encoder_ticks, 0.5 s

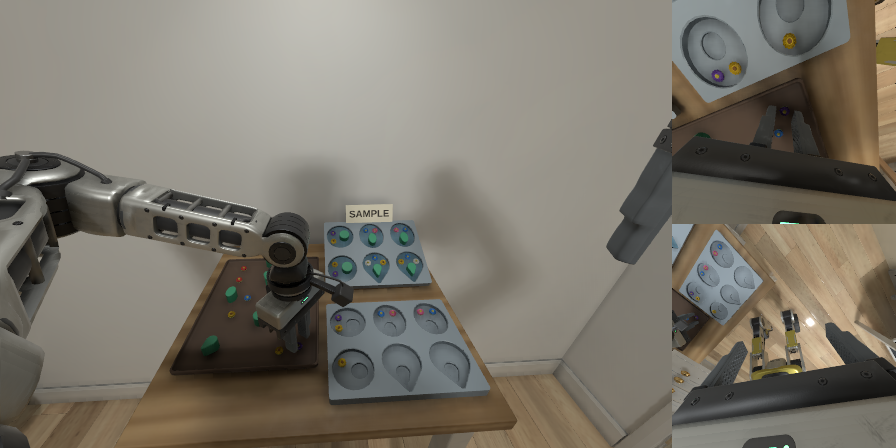R joints 140 37 -102 102 -47 101 -115, 344 -138 334, 0 0 -100, 0 -100 0, 110. L joints 104 60 -115 125 88 -75 -33, 355 232 33, 0 0 -100, -99 11 0, 23. Torso joints 331. Base. Camera 121 40 430, 78 39 -49, 44 -90 0
3646,2469,890,3209,1513,3196,739,110,3228,2733,738,3466,3048,1191,1674,23,331,0,0,2048

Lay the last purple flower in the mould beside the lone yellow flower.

3646,2469,890,3209,1513,3196,739,110,3205,2729,729,3461,3024,1211,1679,23,331,0,0,2048
